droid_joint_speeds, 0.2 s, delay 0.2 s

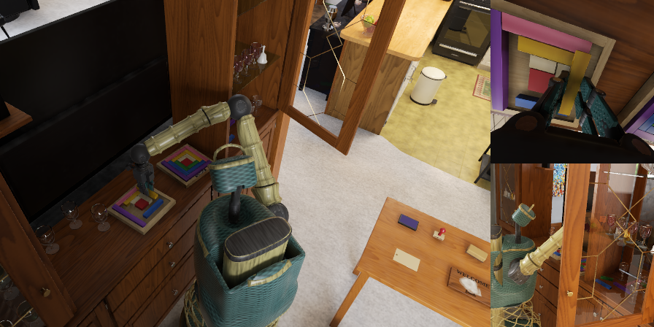R joints 136 4 77 107 -47 -72 62, 465 238 973, 1 -1 -100, 48 -88 1, 23. Torso joints 413. Base. Camera -717 497 2307, 59 -40 -70, -50 -86 8

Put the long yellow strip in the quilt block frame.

[-0.01, 0.01, -0.04, 0.08, -0.04, 0.07, -0.01, 0.85, 0.000, 0.000, 0.000, 0.00]
